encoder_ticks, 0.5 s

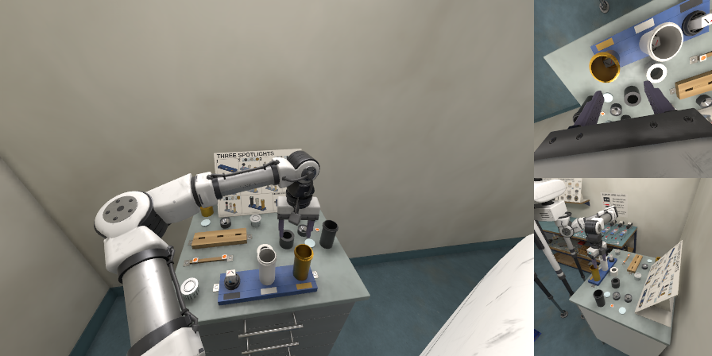R joints -14 104 77 115 -108 -96 108, 538 -303 1064, -1 0 -100, 51 86 0, 71. Torso joints 669. Base. Camera 249 -44 1485, 75 -42 -51, -49 -87 0
1886,3229,2928,3351,816,961,3278,71,669,0,0,2048

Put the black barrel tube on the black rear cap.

2065,3281,3029,3171,809,1019,2787,71,670,0,0,2048
